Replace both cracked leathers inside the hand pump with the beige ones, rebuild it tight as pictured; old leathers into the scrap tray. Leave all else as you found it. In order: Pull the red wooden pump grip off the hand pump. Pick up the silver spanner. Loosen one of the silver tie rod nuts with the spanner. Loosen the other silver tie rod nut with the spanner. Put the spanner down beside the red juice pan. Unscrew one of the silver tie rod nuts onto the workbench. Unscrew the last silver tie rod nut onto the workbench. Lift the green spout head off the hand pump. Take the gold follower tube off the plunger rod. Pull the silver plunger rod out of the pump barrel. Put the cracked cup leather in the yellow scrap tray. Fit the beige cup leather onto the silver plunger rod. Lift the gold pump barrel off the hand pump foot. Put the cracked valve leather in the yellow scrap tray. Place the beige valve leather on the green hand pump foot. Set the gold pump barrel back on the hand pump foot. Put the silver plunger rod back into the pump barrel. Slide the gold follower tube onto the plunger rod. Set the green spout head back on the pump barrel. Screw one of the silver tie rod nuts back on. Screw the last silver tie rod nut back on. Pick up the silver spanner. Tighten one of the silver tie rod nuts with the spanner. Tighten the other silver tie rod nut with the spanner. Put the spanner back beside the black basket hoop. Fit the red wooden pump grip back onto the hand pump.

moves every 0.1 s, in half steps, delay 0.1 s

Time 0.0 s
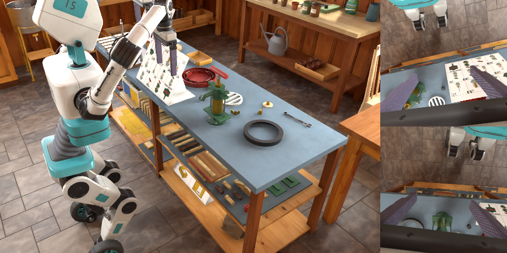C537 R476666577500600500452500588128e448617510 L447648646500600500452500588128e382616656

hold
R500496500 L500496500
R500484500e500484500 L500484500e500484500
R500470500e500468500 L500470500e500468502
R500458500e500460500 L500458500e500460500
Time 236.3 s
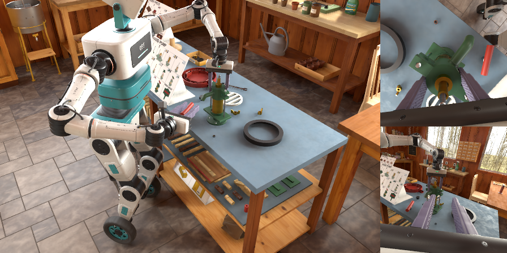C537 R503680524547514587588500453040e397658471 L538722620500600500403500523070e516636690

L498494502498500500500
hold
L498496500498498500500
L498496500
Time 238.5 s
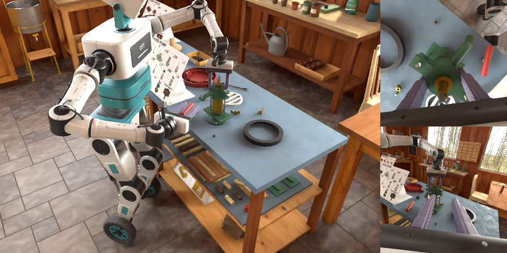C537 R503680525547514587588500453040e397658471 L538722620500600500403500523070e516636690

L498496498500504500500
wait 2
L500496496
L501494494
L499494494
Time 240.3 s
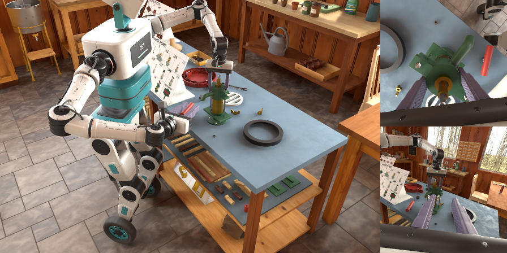C537 R503680525547514587588500453040e397658471 L538722620500600500403500522070e516636690

L495490493498500502500
L495492493498496502500
L495492491498494502500
L495494491498496502500
L493494491
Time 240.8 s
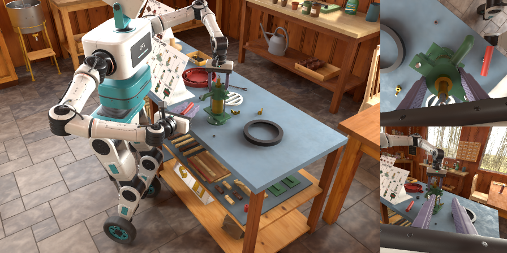C537 R503680525547514587588500453040e397658471 L538722620500600500402500522070e516636690

hold
L493496489
L493494491498502502500
L495494493498504502500
L498494498498504502500
L498494500
L500494502498500502500
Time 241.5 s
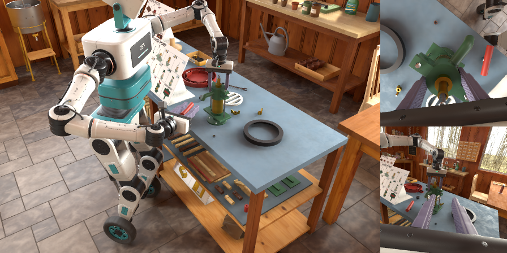C537 R503680524547514587588500453040e397658471 L538722620500600500403500523070e516637690

L500496502500496502500
L500496502500494500500
L500496502500494500500
L500496502500498502500
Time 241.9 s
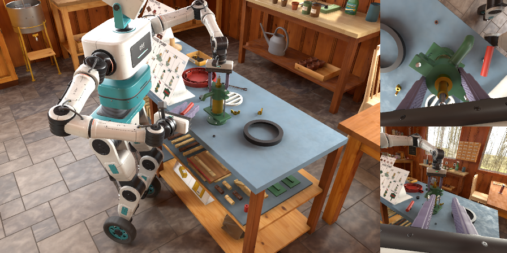C537 R503680524547514587588500453040e397658471 L538722620500600500402500521070e516637690

L502496502500502502500
L502496500
L502496500
L502496502500502500500
L502496500
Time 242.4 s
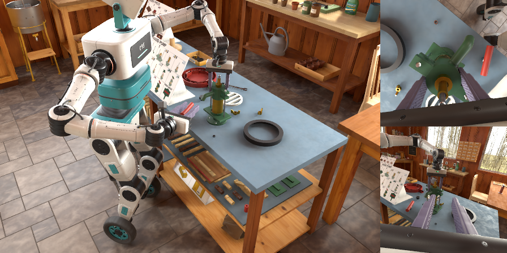C537 R503680524547514587588500453040e397658471 L538722620499600500402500522070e516637690

L504496498500496500500
L504496498500494500500
L502496498
L504496498
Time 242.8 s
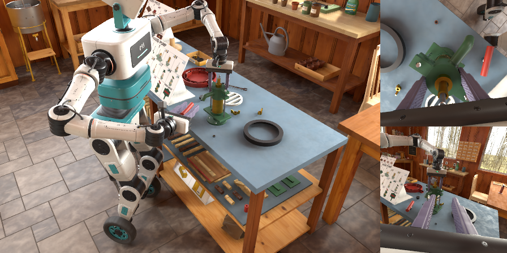C537 R503680525547514587588500453040e397658471 L538722620500600500402500521070e516637690

L506496497
L504494496
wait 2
L502496496
hold
L504494496
L502494498
hold
L504494498
hold
L506494501
L506496501
